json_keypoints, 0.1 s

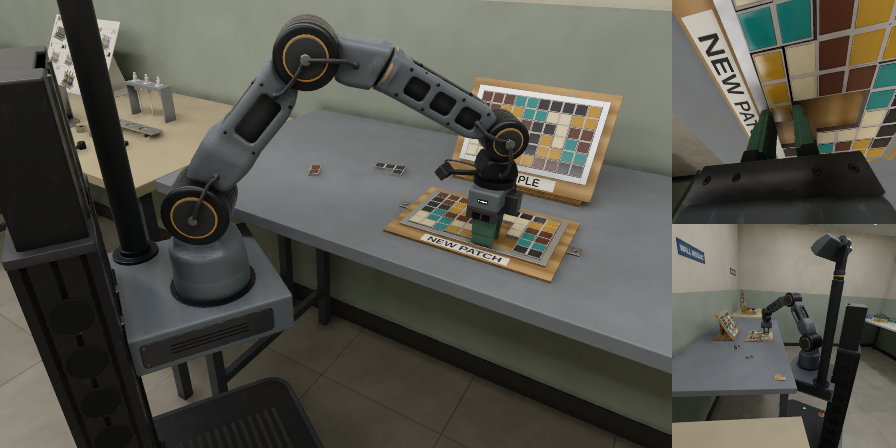R 517 -210 23, 0 0 -100, 86 51 0, 23. Base. Camera -66 -810 500, 37 79 -50, 90 -43 -1
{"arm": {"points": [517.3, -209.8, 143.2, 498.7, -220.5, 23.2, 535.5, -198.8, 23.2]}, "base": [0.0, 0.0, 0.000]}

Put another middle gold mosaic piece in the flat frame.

{"arm": {"points": [516.0, -209.4, 143.3, 491.1, -224.2, 23.4, 540.6, -194.4, 23.3]}, "base": [0.1, 0.1, 0.000]}
